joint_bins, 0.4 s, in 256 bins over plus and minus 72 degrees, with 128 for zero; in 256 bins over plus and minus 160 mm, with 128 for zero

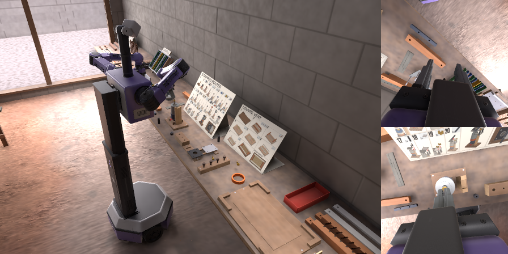R joints 119 -8 66 95 75 79 -97, 425 118 237, 35 -4 -94, -11 -99 0, 5. L joints 59 114 116 121 -52 -97 -116, 330 501 252, 0 0 -100, -43 90 0, 52. Torso joints 813. Base. Camera -500 -1548 1131, 46 71 -52, 84 -55 -1

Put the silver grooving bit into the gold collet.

124 131 130 124 134 129 120 0 128 128 128 128 128 128 128 141 128 128 128 128
